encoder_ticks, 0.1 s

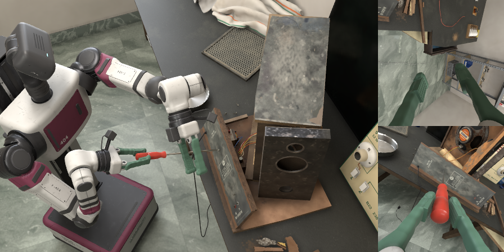R joints 37 2 139 -139 108 166, 392 5 194, 58 69 -43, 81 -55 21, 21. L joints 92 14 51 -138 91 96, 613 -43 360, 54 -54 -64, 66 -19 72, 48. Torso joints 591. Camera 934 -521 1349, -33 48 -81, 88 47 -8
2468,2075,3629,471,3277,3941,21,3100,2206,2629,482,3086,3146,48,591

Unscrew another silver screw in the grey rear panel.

2462,2049,3608,446,3275,3842,0,3100,2206,2630,482,3086,3146,48,591
